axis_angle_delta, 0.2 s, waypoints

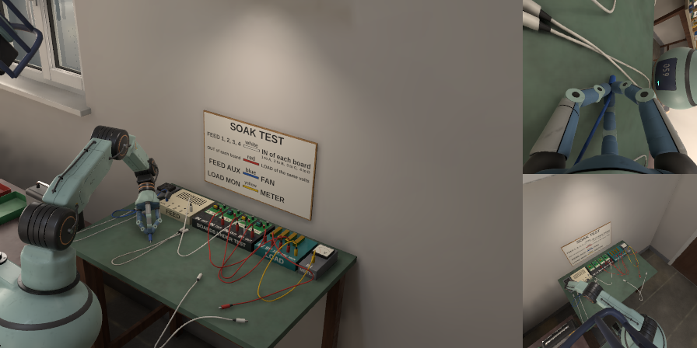R 422 96 29, -53 -58 -62, -85 35 39, 2, tips 0 -7 146, 10 5 148, -7 3 146. Base. Camera -757 -1201 1131, 74 51 -45, 58 -81 3

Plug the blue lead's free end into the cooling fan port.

position: -0.3 -0.3 1.6; rotation: -0.16 -0.98 0.14 0.2; gripper: 0.0; thumb: 0.0 0.4 -0.3; index: -1.3 -0.7 -0.7; middle: 0.6 -0.2 -0.3
base: 0.0 0.0 0.0
